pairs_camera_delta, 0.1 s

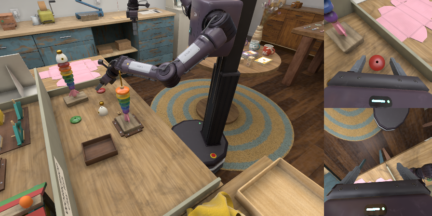R -174 -503 1162, -1 79 62, 12 61 -78, 110. L -386 -142 1128, -69 46 56, 23 -59 77, 71. Camera 626, 0 -79 -61

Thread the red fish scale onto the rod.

R: position x=+0 y=+0 z=-1 | L: position x=-4 y=+0 z=+1 rotation rx=+0.3 ry=-0.4 rz=+0.4
